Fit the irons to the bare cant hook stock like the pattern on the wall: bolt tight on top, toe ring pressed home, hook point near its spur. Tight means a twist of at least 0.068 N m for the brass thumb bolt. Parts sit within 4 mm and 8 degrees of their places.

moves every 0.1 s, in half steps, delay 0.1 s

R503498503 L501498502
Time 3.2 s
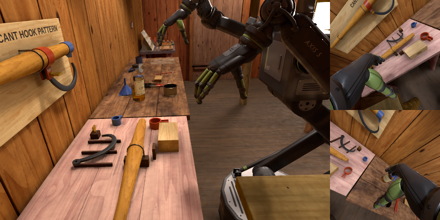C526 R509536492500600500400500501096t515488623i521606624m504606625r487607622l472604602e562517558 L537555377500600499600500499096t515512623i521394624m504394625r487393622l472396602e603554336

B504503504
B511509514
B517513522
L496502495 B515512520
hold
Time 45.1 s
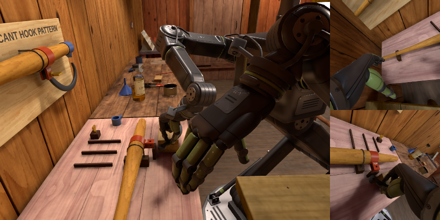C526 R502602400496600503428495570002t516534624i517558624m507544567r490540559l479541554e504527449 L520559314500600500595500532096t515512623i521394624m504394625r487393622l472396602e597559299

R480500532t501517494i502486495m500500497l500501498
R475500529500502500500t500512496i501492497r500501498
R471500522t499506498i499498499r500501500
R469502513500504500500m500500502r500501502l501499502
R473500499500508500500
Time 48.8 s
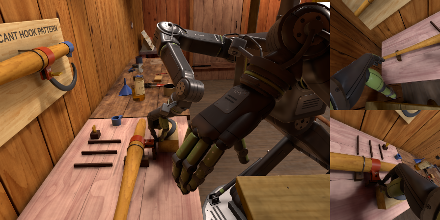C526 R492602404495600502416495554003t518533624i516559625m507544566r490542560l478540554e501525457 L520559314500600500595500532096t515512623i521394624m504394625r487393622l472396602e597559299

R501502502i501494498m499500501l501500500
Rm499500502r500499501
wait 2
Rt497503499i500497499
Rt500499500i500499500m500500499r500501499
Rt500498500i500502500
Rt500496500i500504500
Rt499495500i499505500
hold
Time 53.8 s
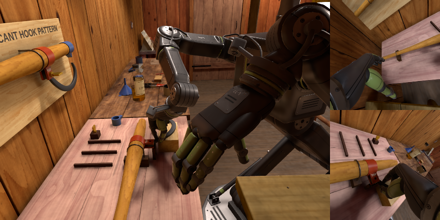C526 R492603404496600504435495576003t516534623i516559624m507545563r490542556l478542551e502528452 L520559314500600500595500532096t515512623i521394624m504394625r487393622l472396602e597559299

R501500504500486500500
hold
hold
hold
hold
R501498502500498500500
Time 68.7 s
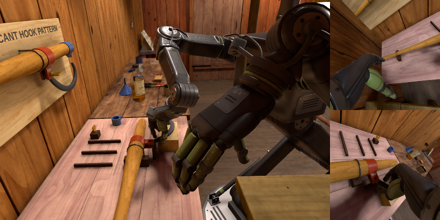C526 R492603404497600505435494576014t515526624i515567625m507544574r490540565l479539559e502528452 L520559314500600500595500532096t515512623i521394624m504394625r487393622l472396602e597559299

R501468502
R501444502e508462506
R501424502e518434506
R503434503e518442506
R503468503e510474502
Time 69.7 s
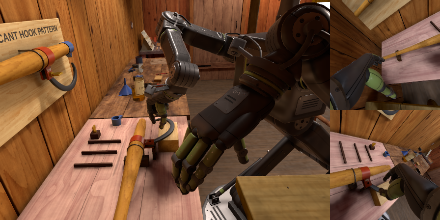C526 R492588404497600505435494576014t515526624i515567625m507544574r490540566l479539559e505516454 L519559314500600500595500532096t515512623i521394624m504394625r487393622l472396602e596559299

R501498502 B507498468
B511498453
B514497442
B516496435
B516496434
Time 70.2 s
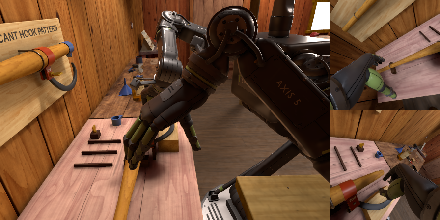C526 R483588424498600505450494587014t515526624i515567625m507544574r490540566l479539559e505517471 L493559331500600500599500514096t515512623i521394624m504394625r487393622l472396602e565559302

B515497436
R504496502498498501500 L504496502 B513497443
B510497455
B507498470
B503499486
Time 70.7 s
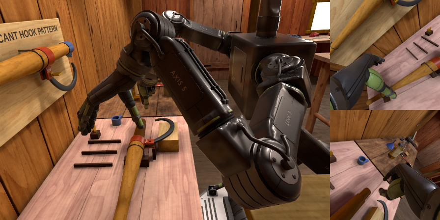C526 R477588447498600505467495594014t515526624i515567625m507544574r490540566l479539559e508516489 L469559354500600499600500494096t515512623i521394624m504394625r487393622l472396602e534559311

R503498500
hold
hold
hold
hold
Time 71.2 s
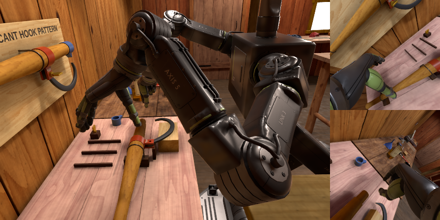C526 R477588448498600505468494594014t515526624i515567625m507544574r490540566l479539559e508516489 L468559354500600500600500494096t515512623i521394624m504394625r487393622l472396602e534559311

hold
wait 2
Rt500497501i500504501m499500503
Rt500487502i500515502m499500516
Rt500474501i503525501m498517538
Rt500467499i506530499m498550547
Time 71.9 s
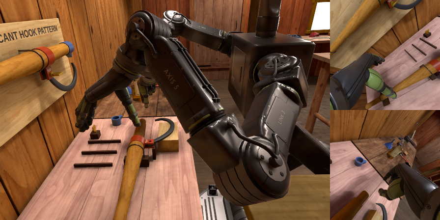C526 R477588448498600505468495595025t515519626i515577627m506543584r490540566l479539559e508516489 L468559354500600499600500494096t515512623i521394624m504394625r487393622l472396602e534559311

Rt500473497i506523497m500556535
Ri506514497m502541515
Rm502523500
hold
hold
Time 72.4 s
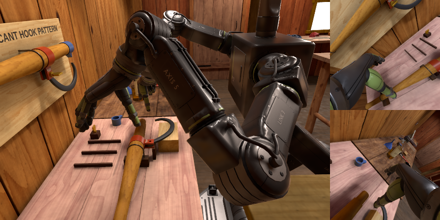C526 R477588448498600505468495595096t515488623i523602625m506602626r490540566l479539559e508516489 L468559355500600500600500494096t515512623i521394624m504394625r487393622l472396602e534559311

R494494500500484500500t500512501i500494500m500492500
R485490497499470498500t500516501i500490500m500488500
R472488495499464498500t500515501i500490500m500488500
R462492493499464498500t500512500i500491499m500488500
R451496489499464498500t500513500i500489500m500488500
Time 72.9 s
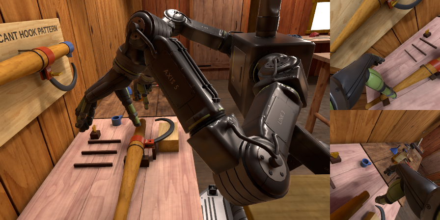C526 R472586446498600504448496585074t515504624i523592626m506594625r490540566l479539559e509515492 L468559355500600499600500494096t515512623i521394624m504394625r487393622l472396602e534559311

R442500484499464498500t500513500i500489500m500488500
R433504483498466501500t500512500i500488500m500488500
R429506482498464501500t500510500i500488500m500488500
R426508481497464500500t500509500i500488500m500488500
R425510480497464500500t500505500
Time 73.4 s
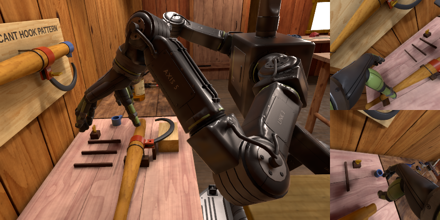C526 R454588441499600503422497563039t515521625i523575626m506575625r490540566l479539559e507520491 L468559355500600500600500494096t515512623i521394624m504394625r487393622l472396602e534559311

R425512480497464500500t500504499i500498499m500498499r500500499
R426514481498464501500t500503500i500496500m500496500r499500500
R432516482498464501500t500503499m500498499
R439518484497464500500t501509498i500494499m500494499r500501498l500500498
R447520487497464500500t500502500i500499500m500499500r500501500l500500501
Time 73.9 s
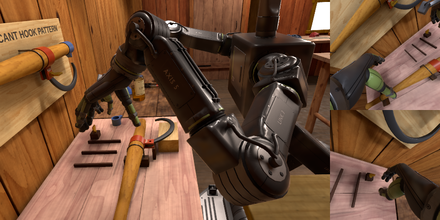C526 R433592436499600501405499533025t515527624i523567625m506567625r490540566l479539559e504529487 L468559354500600499600500494096t515512623i521394624m504394625r487393622l472396602e534559311

R458520488497466500500t501507499i500497499m500497500r500500499l500500499
R469520492497466500500t500499500i500499500m500501500r500500501l500500501
R480520496497466500500t500497501i500501501m500500501
R492512499498480501500t499495501i500502501
hold
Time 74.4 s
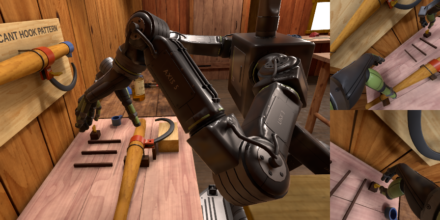C526 R424598433500600500400500501020t516530624i523565625m506566625r490540566l478539559e503536487 L468559355500600499600500494096t515512623i521394624m504394625r487393622l472396602e534559311

hold
R503498503500500500500
hold
R501498502
hold
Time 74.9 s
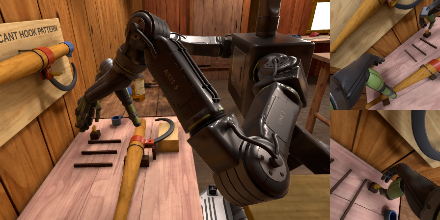C526 R424598433500600500400500501023t515528624i523566626m506566626r490540566l478539559e503536487 L468559355500600499600500494096t515512623i521394624m504394625r487393622l472396602e534559311

hold
hold
hold
R503498500
R504498499
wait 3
R504518502499498498500
R506536500
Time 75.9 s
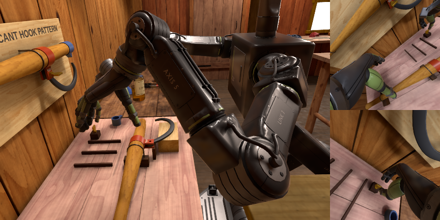C526 R424598433500600500400500500023t515528624i523566626m506566626r490540566l478539559e503537487 L468559355500600500600500494096t515512623i521394624m504394625r487393622l472396602e534559311

R504540502
R503530500
R503516500
hold
hold
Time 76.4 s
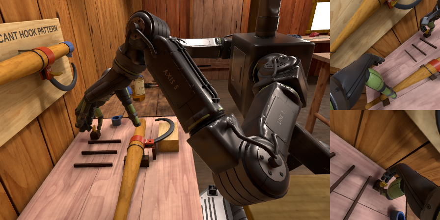C526 R424607432501600500400501500023t515528624i523566626m506566626r490540566l478539559e503541486 L468559355500600500600500494096t515512623i521394624m504394625r487393622l472396602e534559311

Rt500505501i500494500m500494500
hold
Rt500505500i500494500m500494500
Rt500506500i500494500m500494500
Rt500506500i500494500m500494500
Rt500505500i500494500m500494500
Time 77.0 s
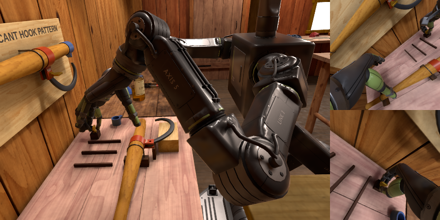C526 R424607432501600500400501500008t515534625i524558626m506558626r490540566l478539559e503541486 L468559355500600500600500494096t515512623i521394624m504394625r487393622l472396602e534559311

Rt500506499i500493499m500494499
Rt500503499i500498499m500499499
Rt500508497i499496498m500497498r500500499
Rt501514495i498495498m500495497r500500497l501500497
Rt502516494i498493497m500493496
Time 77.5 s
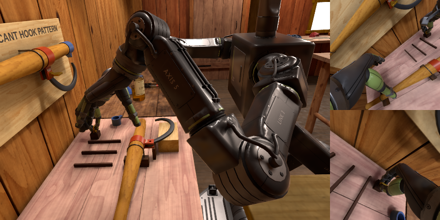C526 R424607433501600500400501500001t515538625i524554626m506554626r490540565l478539559e503541486 L468559355500600500600500494096t515512623i521394624m504394625r487393622l472396602e534559311

Rm499492496r500500497
Ri499492497r500500497l501501498
Rl501501498
Rr500500497l500500498
R506490500r500500497l500500498
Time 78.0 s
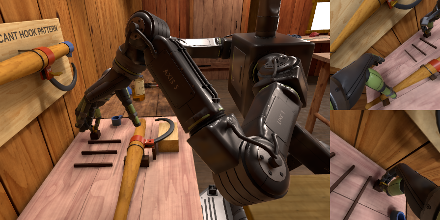C526 R424607433501600500400501500000t515539624i524554626m506554625r490540561l479540555e503541486 L468559355500600500600500494096t515512623i521394624m504394625r487393622l472396602e534559311

R513456494
R525422486500498500500r500501497l500501498 L503496503502500499500
R543416477500486500500 L498494507512504495500
R558428469500474500500 L492496512523508491500
R570442464499468498500r500501499l500501499 L483506523529510488500
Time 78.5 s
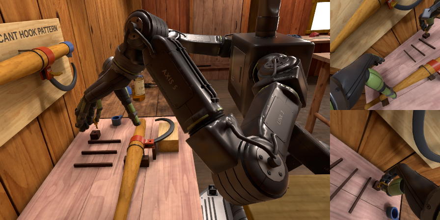C526 R431592428500600500400500492000t515539624i524554626m506554625r490541557l479541552e504530491 L468559356503600506600498492096t515512623i521394624m504394625r487393622l472396602e533560312

R576454459499468498500 L475514532529510488500
R580466455500468500500 L470526542529510488500
R585474451500468500500t502514495r499501499 L466536547528510487500
R586480450499468498500 L463544552527508488500
R588486452499468498500 L462550554528508489500
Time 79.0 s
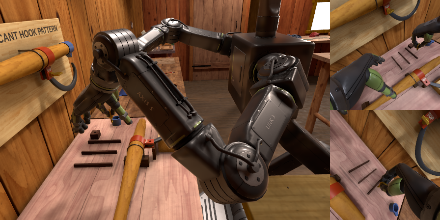C526 R453582416500600500407500462000t515539624i524554626m506554625r490542556l478542551e506522496 L460566367517593532597489480096t515512623i521394624m504394625r487393622l472396602e526567319

R588492452500468500500e503484492 L462554554529510488500
R585498451500468500500e502488487 L465558551529510488500
R582506454500466497500 L469562544528508489500
R577512458500464497500 L474562538528508489500
R568524463500468500500 L481560527528508489500
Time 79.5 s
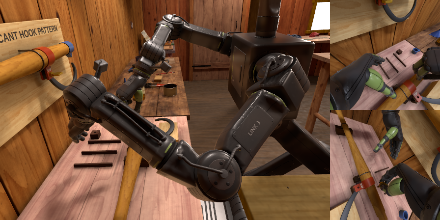C526 R476582402501600500424501435000t515539624i524554626m506554625r490542556l478542551e507521493 L450582381531578554593485468096t515512623i521394624m504394625r487393622l472396602e522578329

R556532470500474500500 L489556518528508489500
R534522484499484498500 L497532508516504494500
R512506495 L500508503
L501496502500500500500
hold
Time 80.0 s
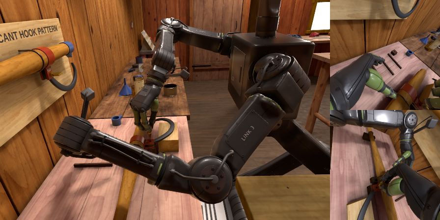C526 R485588397501600500435501424000t515539624i524554626m506554625r490542556l478542551e506523491 L448592384538567564591485461096t515512623i521394624m504394625r487393622l472396602e521582333

hold
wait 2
Ri497491496
hold
hold
R501506504498500504500 L502504527
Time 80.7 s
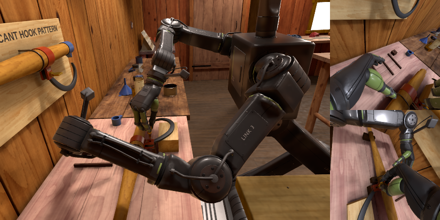C526 R485588397501600500435501424000t515539624i523554625m506554625r490542556l478542551e506523491 L448592384539567564591484461096t515512623i521394624m504394625r487393622l472396602e521582333

R504512507495500507500 L502512551
R504508507495500504500 L502516558498500501500
L502514558
L501514557
L501514554
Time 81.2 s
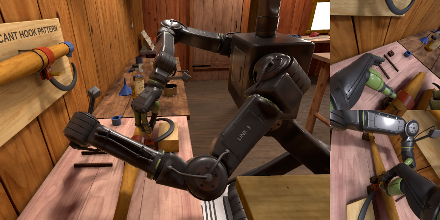C526 R485590398498600498435497424000t515539624i523554625m506554625r490542556l478542551e506525493 L448596397539567563591484461096t515512623i521394624m504394625r487393622l472396602e520586339

L504510544
L503508534
L502506530
L502504524
L502500514
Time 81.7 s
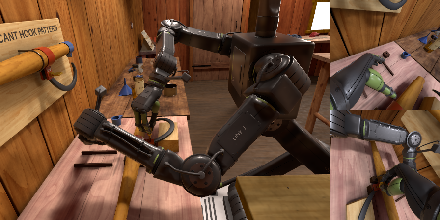C526 R485590397498600498435497424000t515539624i523554625m506554625r490542556l478542551e506525493 L448599408538567563591485461096t515512623i521394624m504394625r487393622l472396602e519589343

hold
hold
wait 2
R504500502
R504504499
R504508499501500502500
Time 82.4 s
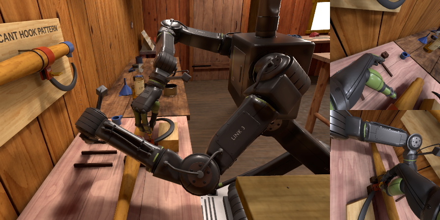C526 R486590397498600498435497424000t515539624i523554625m506554625r490542556l478542551e505525492 L448599409538567563591485461096t515512623i521394624m504394625r487393622l472396602e519589344

R503508500
R503508503 L503498503
R503508503
R501510502
R503510500
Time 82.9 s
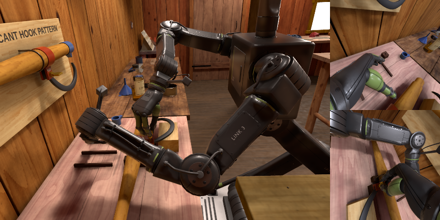C526 R486593397498600498435497424000t515539624i523554625m506554625r490542556l478542551e505526492 L448599409538567563591485461096t515512623i521394624m504394625r487393622l472396602e519589344

R503508500
R501508502
R503506503
R503498503
R503494500t502514495i499492497m500493497
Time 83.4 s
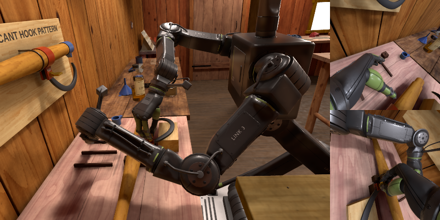C526 R486595397498600498435497424000t515539624i523554625m506554625r490542556l478542551e505528492 L448599409538567563591485461096t515512623i521394624m504394625r487393622l472396602e519589344

hold
hold
hold
hold
Rt501512496i498493497m500494497 L511502504
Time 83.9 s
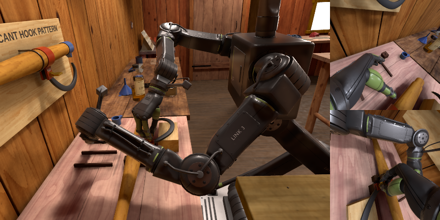C526 R485595397498600498435497424000t515539624i524554625m506554626r490542556l478542551e505528491 L448599409538567563591485461096t515512623i521394624m504394625r487393622l472396602e519589344

Rt501505499i499497499m500497499 L520508504
Rt500499500i500501500m500501500 L523510502
Rt500497500i500503500m500503500 L520508499
Rt500496500i500505500m500505500 L513504497
Rt501486500i500515500m500515500r500500503l500499502 L508500494
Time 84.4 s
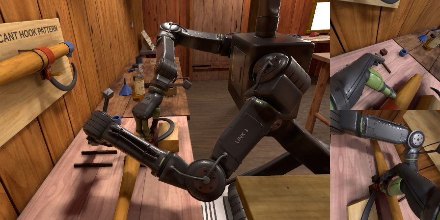C526 R486595397498600498435497424006t515535625i524556625m506557626r490542556l478542551e505527491 L452602409538567563591485461096t515512623i521394624m504394625r487393622l472396602e522591341

Rt500489500i500513500m500513500r500499504l501497503 L505500490
Rr500498507l501498505 L505502490
Rm500502500l500499503
Rr500500504l500500502 Lt496503499
Rr500500502l500500502 Lt495504498
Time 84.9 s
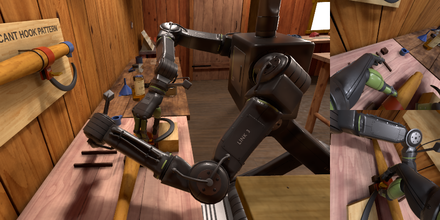C526 R486595397498600498435497424029t515524624i524569625m506569626r490541563l478539556e505527491 L453602407538567563591485461096t519509624i521394624m504394625r487393622l472396602e523592340

Rr500500502 Lt494505498
Rr500500502l501500502
R501498502r500500502l501500502 Lt493506498
Lt493506497
L504500499t492507497
hold
R502492499495500504500 L503500497t492508496
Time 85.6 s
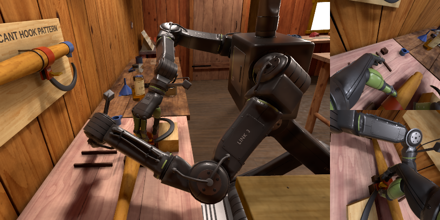C526 R485595397498600498435497424030t515524625i524569625m506569626r490541566l479539559e505527491 L453602407538567564591484462096t518509624i521394624m504394625r487393622l472396602e523592340

R501486492491498508500 Lt491509496
R504488480488490508500
R508492469487482509500 Lt490510496
R500496469492478506500 Lt490510495
R487496472497476503500t501501500
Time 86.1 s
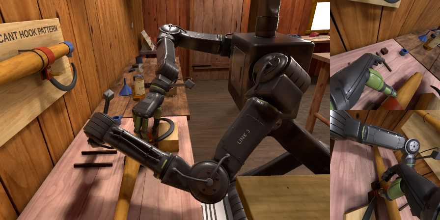C526 R485593391492599489445486418031t514523625i524569625m506569626r490541566l479539559e504530491 L453602407538567564591484462096t517510624i521394624m504394625r487393622l472396602e523592340

R479498484500478500500 Lt490511495
R473498499500480500500t501503499 Lt489511495
R475498516498488501500t500503499
R483498530498496501500t498502499 Lt488512494
R501498536t498500500
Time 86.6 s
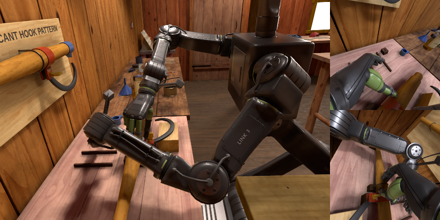C526 R479593392493599487458485411027t517527624i524569625m506569626r490541566l479539559e504530493 L453602407538567564591484462096t517510624i521394624m504394625r487393622l472396602e523592340

R516500531 Lt488513494
R527500519t499498501
R534498506t499497501 Lt488513493
R533498490
R527498477t501497501
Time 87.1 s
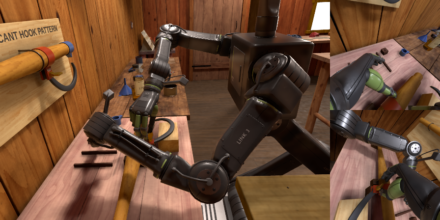C526 R485593395493599487458485411028t513526624i524569625m506569626r490541566l479539559e505529497 L453602408538567564591484462096t516511623i521394624m504394625r487393622l472396602e523592340

R514498467
R496498467t503499500 Lt488513493
R481498474t503501500 Lt488514492
R471498488t502503499
R470500505t501504499
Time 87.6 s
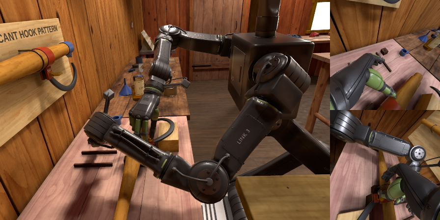C526 R483593389494599487458486411032t517521625i524569625m506569626r490541566l479539559e504530491 L453602408538567564591484462096t515511624i521394624m504394625r487393622l472396602e523592340

R473500518t499504499 Lt488515492
R486500530t498502500
R501500536t497500500
R517498530e505490527
R528498518t498497500 Lt487515492
